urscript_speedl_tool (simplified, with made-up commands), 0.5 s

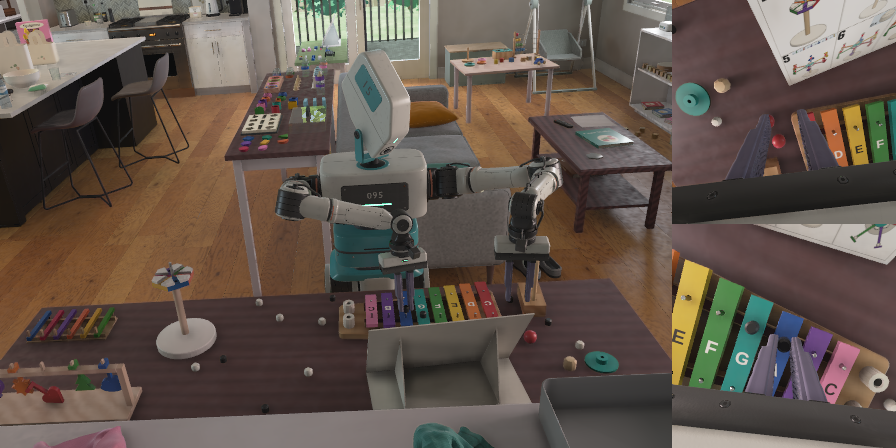R 133 998 1437, 3 99 -14, -98 0 -19, 17. L 413 896 1308, 0 100 0, -99 0 17, 37. Base. Camera 1830, -3 45 89, 100 7 0

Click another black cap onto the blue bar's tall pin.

right: speedl(in_tool([-0.008, 0.000, 0.047, 0.00, 0.00, 0.00]), a=5)
right: rq_move(253)
left: speedl(in_tool([0.000, 0.000, 0.000, 0.00, 0.00, 0.00]), a=5)
left: rq_move(182)
set_base([0.000, 0.000, 0.000])
